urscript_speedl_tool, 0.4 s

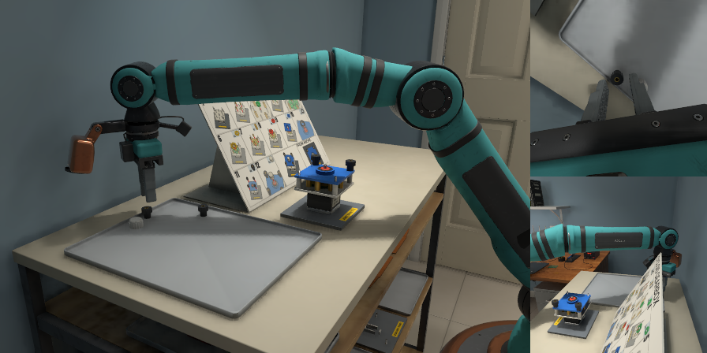R -246 338 894, 1 100 1, 46 0 -89, 31. Base. Camera 399, 0 32 95, 100 0 0

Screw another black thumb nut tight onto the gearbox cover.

speedl(in_tool([-0.001, -0.001, 0.008, 0.01, -0.01, -0.01]), a=5)
rq_move(184)
set_base([0.000, 0.000, 0.000])
